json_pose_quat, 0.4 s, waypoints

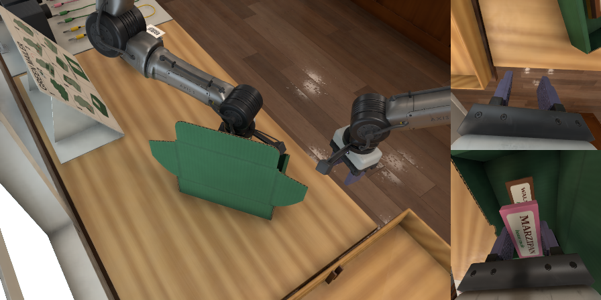R 85 41 116, 0 0 -100, 96 28 0, 47. L 3 282 162, 0 1 -100, -48 -88 -1, 46. Base. Camera 551 313 858, -50 -33 -80, -57 82 2
{"right": {"position": [0.085, 0.041, 0.116], "rotation": [0.000, 0.601, 0.799, -0.001], "gripper": 0.047}, "left": {"position": [0.003, 0.282, 0.162], "rotation": [0.004, -0.968, 0.249, -0.001], "gripper": 0.046}, "base": [0.000, 0.000, 0.000]}

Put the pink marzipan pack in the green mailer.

{"right": {"position": [0.085, 0.038, 0.104], "gripper": 0.041}, "left": {"position": [0.003, 0.280, 0.162], "rotation": [0.003, -0.968, 0.249, -0.001]}}
